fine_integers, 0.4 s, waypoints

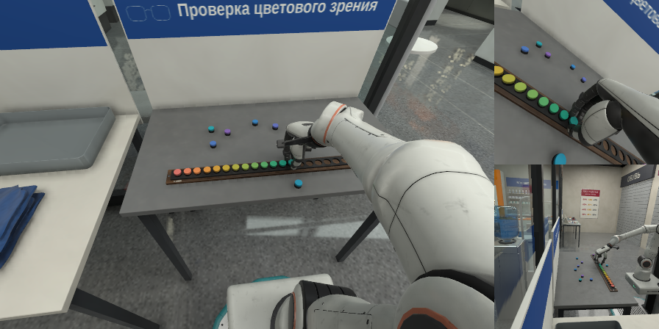R 503 -62 37, 4 0 -100, 100 0 4, 16, tips 21 48 177, 33 85 178, 8 84 178, -15 61 79, -31 60 72. Base. Camera 19 147 564, 67 -8 -73, -11 -99 0
50322,-6166,3734,21966,22008,426,1571,2122,4761,17654,3349,8490,17780,832,8433,17754,-1469,6054,7947,-3132,5975,7222,0,0,0

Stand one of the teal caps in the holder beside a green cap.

50358,-6226,3804,21709,22263,408,2235,2091,4387,17673,3374,8873,17796,832,8814,17777,-1462,6070,7943,-3037,5886,7259,-19,4,0
